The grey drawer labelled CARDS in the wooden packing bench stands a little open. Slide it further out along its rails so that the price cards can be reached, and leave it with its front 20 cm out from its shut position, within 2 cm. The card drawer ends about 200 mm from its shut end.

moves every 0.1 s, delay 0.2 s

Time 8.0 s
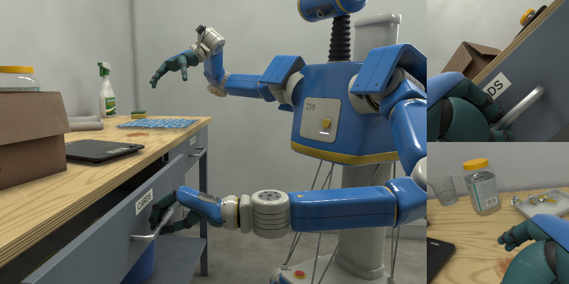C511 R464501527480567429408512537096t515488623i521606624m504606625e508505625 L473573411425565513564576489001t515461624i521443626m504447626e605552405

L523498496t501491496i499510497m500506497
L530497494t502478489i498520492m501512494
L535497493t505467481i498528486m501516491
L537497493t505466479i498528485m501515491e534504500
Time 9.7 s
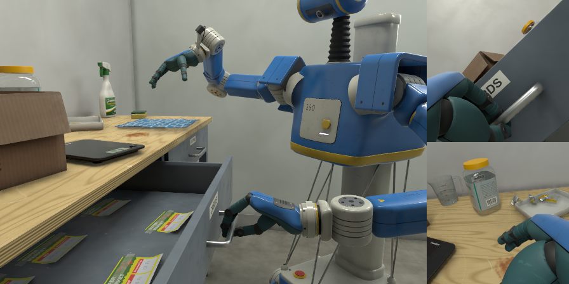C511 R464501527480567429408512537096t515488623i521606624m504606625e508505625 L507574405425565513564576489000t517455622i521445625m508449625e639552406

L504494500t500502500i500498500m501498500
L504494500t500504500i500497500m501496500
L504494500t499511500i500490499m501488500
L504494500t498527501i500478499m500478499
L504495500t498533500i500476499m499470498
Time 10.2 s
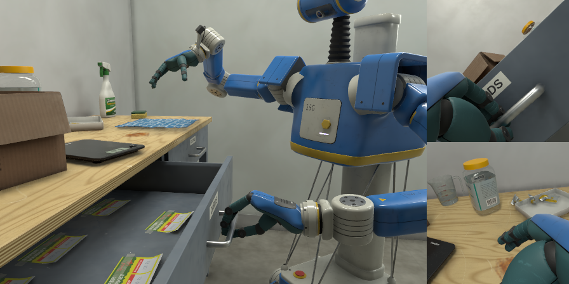C511 R464501527480567429408512537096t515488623i521606624m504606625e508505625 L508573405425565513564576489003t517460623i522440625m509443626e639551406

L504496500t499521501i499485500m498481499
L506494499t500508500m496491500
L510490498m497501501
L518485497
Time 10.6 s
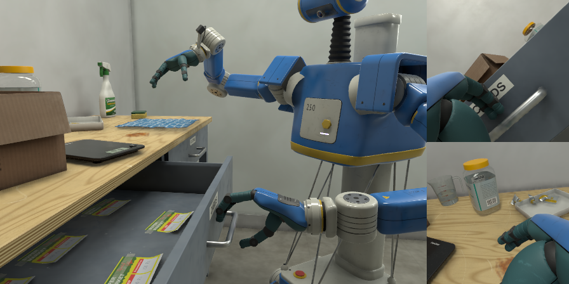C511 R464501527480567429408512537096t515488623i521606624m504606625e508505625 L509572404425564513564576489055t515488624i521419625m507418625e641550405

L526481496m499501500
L532478495
L535478495t500500501
L536480494
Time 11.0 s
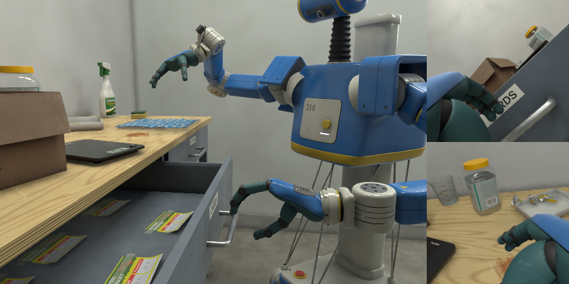C511 R464501527480567429408512537096t515488623i521606624m504606625e508505625 L517566403425565513564576489052t515487624i521419625m505420625e647546405

L535483494
L528487496
L520491497
L510495499
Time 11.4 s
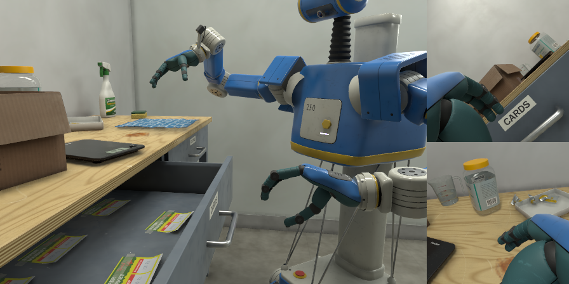C511 R464501527480567429408512537096t515488623i521606624m504606625e508505625 L532558400425565513564576489053t515487625i521419625m504419625e662538409

hold
L501499500
Le499504501
hold
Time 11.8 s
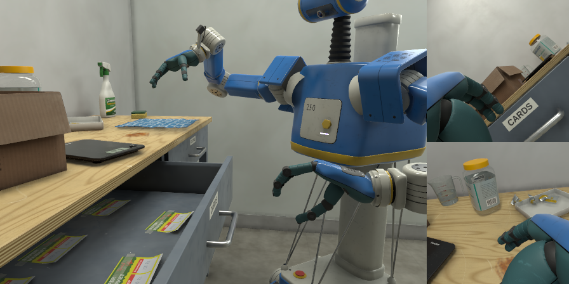C511 R464501527480567429408512537096t515488623i521606624m504606625e508505625 L535558400425564513563576489053t515487625i521419625m504419625e664537410

hold
hold
hold
hold
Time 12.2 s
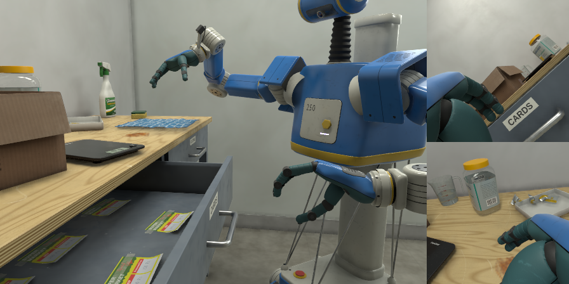C511 R464501527480567429408512537096t515488623i521606624m504606625e508505625 L535558400425564513563576489053t515487625i521419625m504419625e664538410

hold
hold
hold
hold
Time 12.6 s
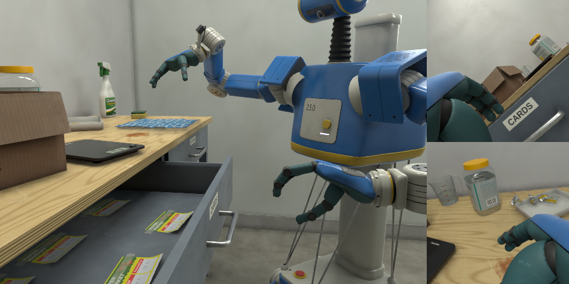C511 R464501527480567429408512537096t515488623i521606624m504606625e508505625 L535558400425564513563576489053t515487625i521419625m504419625e664538410

hold
hold
hold
hold
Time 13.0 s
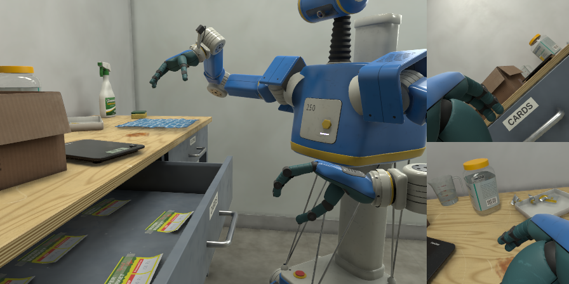C511 R464501527480567429408512537096t515488623i521606624m504606625e508505625 L535558400425564513563576489053t515487625i521419625m504419625e664538410

done
